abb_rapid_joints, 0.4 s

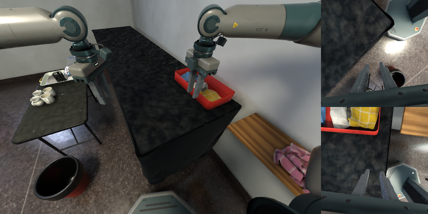R joints 116 42 -100 115 -70 89 -36, 525 -192 198, 0 0 -100, -96 -29 0, 34. L joints 114 41 -98 114 110 -90 -36, 524 188 198, 0 0 -100, -95 30 0, 34. Torso joints 548. Base. Head -6 46. Camera 135 -8 524, 69 -7 -72, -10 -100 0
T_ROB_R: MoveAbsJ [115.7,41.6,-100.4,114.5,-70.3,88.6,-36.1], vmax, fine, tool0;
T_ROB_R: g_MoveTo 33.6;
T_ROB_L: MoveAbsJ [114.0,41.3,-98.0,114.4,109.5,-89.9,-35.5], vmax, fine, tool0;
T_ROB_L: g_MoveTo 33.9;
Set_torso [547.6];
Set_base [0.0,0.0,0.0];
Set_head [-5.7,45.8];

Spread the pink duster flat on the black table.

Set_base [-1.2,-1.0,-3.9];
Set_head [-5.8,45.8];
